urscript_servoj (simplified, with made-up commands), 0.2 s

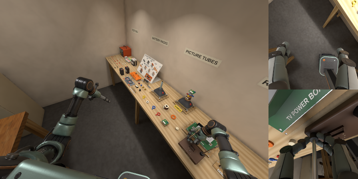R joints 19 25 56 43 -85 157, 476 -380 54, -4 33 -94, -99 -11 0, 15, tips 0 -17 144, 12 17 146, -12 15 146. L joints 18 29 107 28 -105 97, 538 366 303, 31 2 -95, -1 -100 -3, 126, tips 0 75 145, 12 -74 147, -12 -74 147. Torso joints 887. Base. Head 11 43. Camera 134 15 853, 71 13 -69, 18 -98 0
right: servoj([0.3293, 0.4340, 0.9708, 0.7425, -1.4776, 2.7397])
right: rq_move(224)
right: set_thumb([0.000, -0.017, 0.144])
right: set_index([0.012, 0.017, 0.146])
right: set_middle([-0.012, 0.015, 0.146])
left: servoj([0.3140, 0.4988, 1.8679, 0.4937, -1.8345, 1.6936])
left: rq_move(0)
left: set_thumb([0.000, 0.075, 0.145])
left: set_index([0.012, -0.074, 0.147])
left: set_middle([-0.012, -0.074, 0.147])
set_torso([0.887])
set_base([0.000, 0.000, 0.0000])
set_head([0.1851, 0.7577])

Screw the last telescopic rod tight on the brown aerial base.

right: servoj([0.3117, 0.4447, 0.9858, 0.7718, -1.4590, 2.8087])
right: rq_move(254)
right: set_thumb([0.000, -0.004, 0.139])
right: set_index([0.012, 0.006, 0.142])
right: set_middle([-0.012, 0.005, 0.142])
left: servoj([0.3151, 0.4966, 1.8661, 0.4911, -1.8346, 1.6921])
set_base([0.000, 0.000, -0.0001])
